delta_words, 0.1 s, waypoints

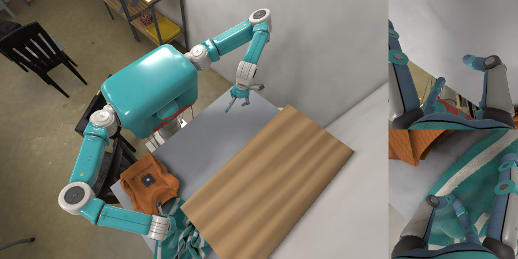R -173 926 -35, -1 100 0, 91 1 -40, 0, tips 0 -5 122, 86 0 116, 0 5 122, -86 0 116. L 172 808 532, 0 100 0, 68 0 -74, 45, tips 0 29 123, 96 0 109, 0 -29 123, -90 0 114. Base. Camera 949, -6 90 42, 100 7 0

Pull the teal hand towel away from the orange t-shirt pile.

R down 3 tipaway 0t500526478i498500501m500465465r502500502 L down 1 open 1t500500500i500500500m500499500r496500496 B500500501
